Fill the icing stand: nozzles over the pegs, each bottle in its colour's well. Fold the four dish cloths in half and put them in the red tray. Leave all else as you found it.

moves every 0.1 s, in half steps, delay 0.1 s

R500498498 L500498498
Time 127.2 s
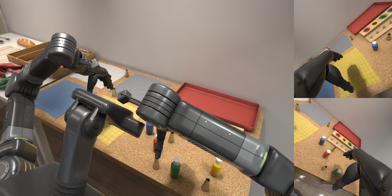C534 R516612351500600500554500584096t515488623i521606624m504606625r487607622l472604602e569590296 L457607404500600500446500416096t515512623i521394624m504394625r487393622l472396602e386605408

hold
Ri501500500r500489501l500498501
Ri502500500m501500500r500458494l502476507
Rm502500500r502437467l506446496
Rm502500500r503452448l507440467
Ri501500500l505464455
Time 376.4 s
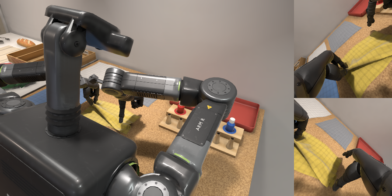C534 R483633410500600500545500589096t515488623i524605625m506606625r490540566l479539560e547583363 L440639435500600500437500422000t515464625i519441627m506458583r490458557l478458551e346599408

Lt501536498i505464496m501447529r500501507l501502506
Lt500524495i504482496l500501503
Lm501485500r500501503l500500502
Lr500500502l500500502
hold
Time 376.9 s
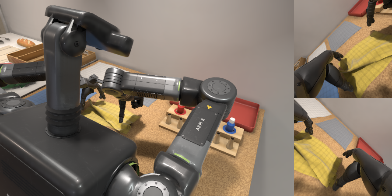C534 R483633410500600500545500589096t515488623i524606624m506606625r490540566l479539560e547583363 L440639435500600500437500422096t515511623i524394624m506397626r490460565l479461557e346599408

Ll500500502
hold
hold
hold
hold
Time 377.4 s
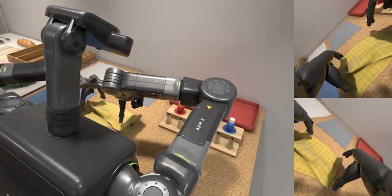C534 R483633410500600500545500589096t515488623i524606624m506606625r490540566l479539560e547583363 L440639435500600500437500422096t515512623i524394624m507394626r490460566l478461560e346599408

hold
hold
R503492505 L500486500
R508488513 L504474503502500498500
R514486525502500498500 L508464512
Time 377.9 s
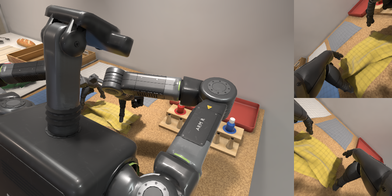C534 R483632411500600500545500589096t515488623i524606624m506606625r490540566l479539560e547583363 L440637435500600500437500422096t515512623i524394624m507394626r490460566l478461560e346599408

R519490534 L514464523502500498500
R525496543504500499500e503494496 L524474538502500498500
R528500549504500499500e502500498 L530486550504500499500
R532500554507500497500e502506500 L535494558505500497500
R532504554e502510502 L537498561505500497500e532502530
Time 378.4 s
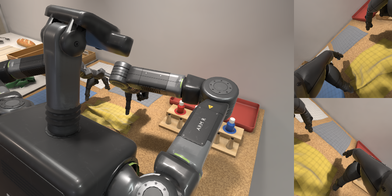C534 R489631422501600503545497589096t515488623i524606624m506606625r490540566l479539560e548583362 L446631445502600502437503422096t515512623i524394624m507394626r490460566l478461560e352599414

R532512554507500497500e500510502 L535504558505500497500
R528520549507500497500 L533510556507500497500
R519534534507500497500 L526530541507500497500
R511546518 L518546527505500497500
R503546505504500499500 L508548512505500497500
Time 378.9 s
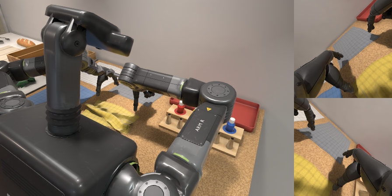C534 R495637435504600507545492589096t515488623i524606624m506606625r490540566l479539560e548586363 L454636459504600506437507423096t515512623i524394624m507394626r490460566l478461560e359601420

R502538498504500499500 L504542503505498497500
R499528496504500499500 L501532496
R500520498 L501524496502500498500
R505510505 L503510505
R511506510 L508506512
